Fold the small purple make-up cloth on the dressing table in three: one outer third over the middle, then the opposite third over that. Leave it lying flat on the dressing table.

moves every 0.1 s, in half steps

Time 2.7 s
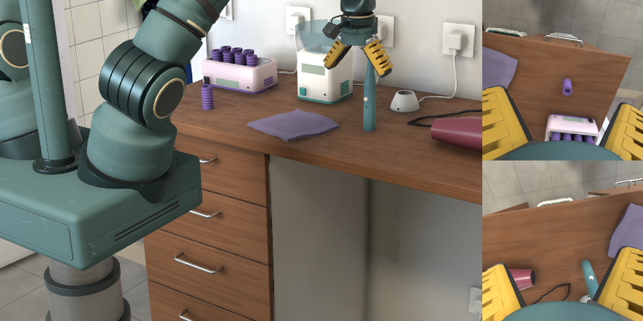C523 R557622652500600500420500560087e513531593 L465607717500600500420500560087e404525669

R500500500500500500488
R487504512501502498500
R467512530504506495500
R447522550507508492500
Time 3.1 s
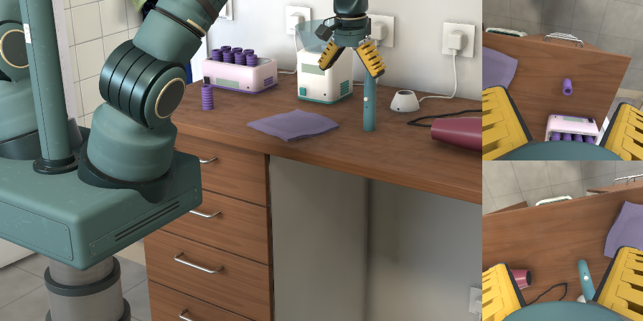C523 R552623656502600502422501563079e512530594 L465607717500600500420500560087e404525669

R435528563510510491500
R429534567510512491500
R430536565511512489500
R430538565511512489500
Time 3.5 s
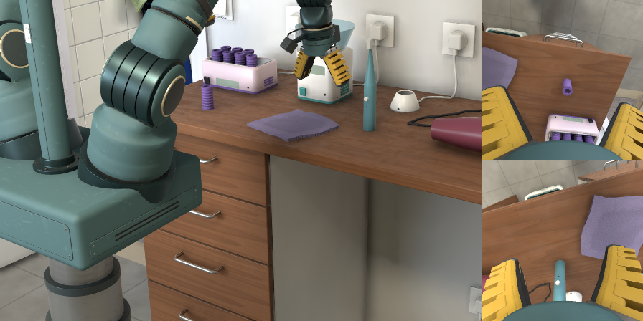C523 R538630670510599509427501569076e505530603 L465607717500600500420500560087e404525669

R431542564511512489500
R433548562511512489500
R434554561511512489500
R439558558510512491500
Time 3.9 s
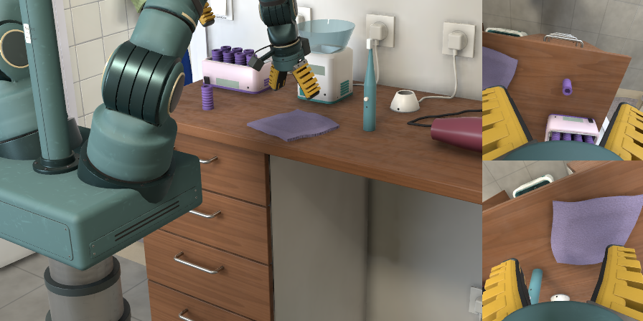C523 R524641682518597515434501575076e494534617 L465607717500600500420500560087e404525669

R443562555510512491500
R450564547510512491500
R460558538508510490500
R474544524507506494500
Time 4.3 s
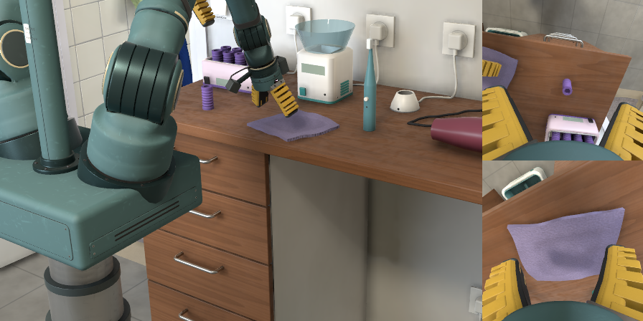C523 R514653691525595519440500580076e482542630 L465607717500600500420500560087e404525669

R489518511503502497500
hold
hold
R504502501501500498500
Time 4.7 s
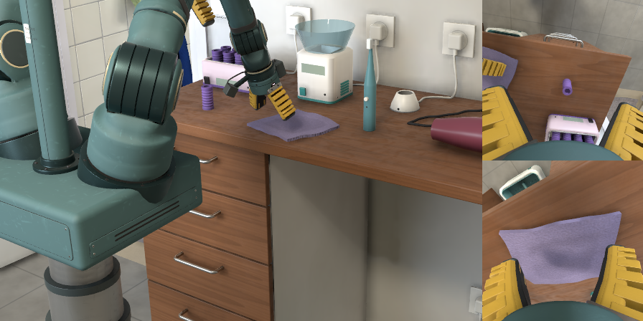C523 R513654692526595520440500580076e479544632 L465607717500600500420500560087e404525669

R532516518504500495500
R558532533505500491500
R555540530
R535538522
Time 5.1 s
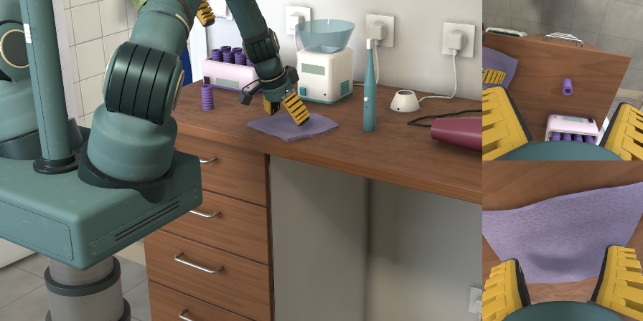C523 R522661698530593522440500580076e482551636 L465607718500600500420500560087e404525669

R514532509
R504528501
R500518500
hold
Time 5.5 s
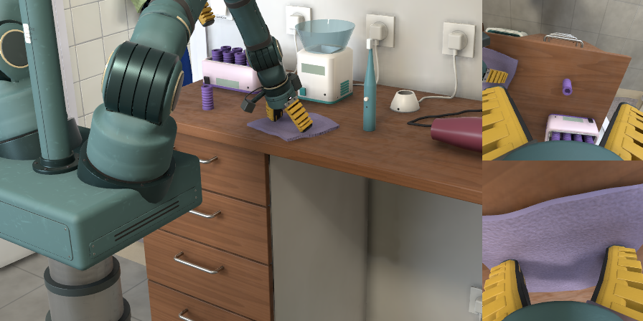C523 R523665698530593522440500580076e483556638 L465607717500600500420500560087e404525669

R501506498500502500500
hold
hold
R486504480500488500500
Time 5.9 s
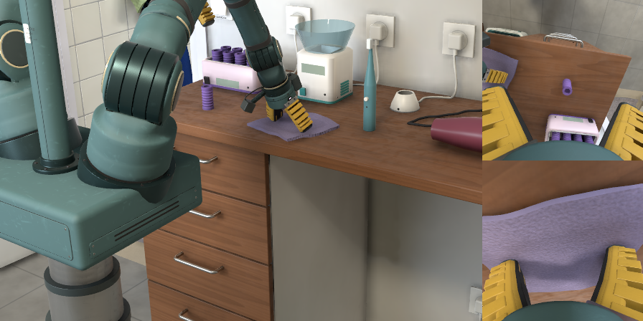C523 R523665698530593523440500580076e483556638 L465607717500600500420500560087e404525669

R472502461500478500500
R462502447500470500500
R461502445500468500500
R464502448498470499500
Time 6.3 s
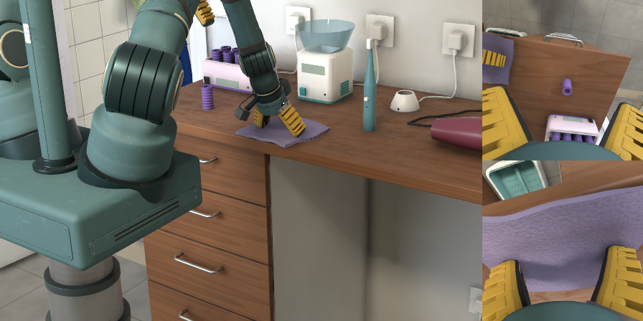C523 R516664688525592529425500566076e482549635 L465607717500600500420500560087e404525669

R471500459500478500500
R480490475503486499500
R487480482506494496500
R474478467513498488500
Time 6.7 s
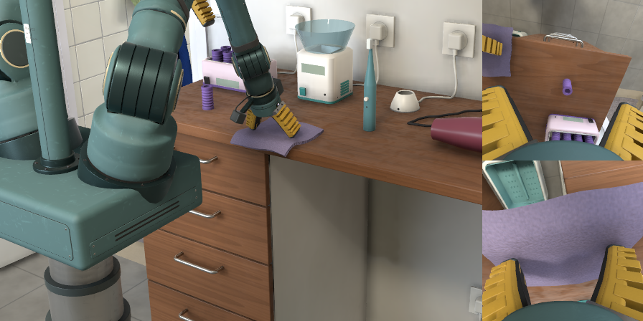C523 R513662683525591534420500560076e478544632 L465607717500600500420500560087e404525669

R453484444522500483500
R439500425528502478500
R439522423530502477500e319572536
R457550439531500475500
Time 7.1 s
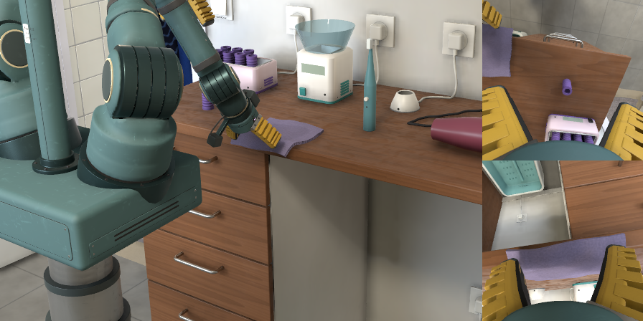C523 R501664668537578550420499560076e446549637 L465607717500600500420500560087e404525669

R476568463531500475500
R498574493529500475500
R514564518528500478500
R514540520518500487500
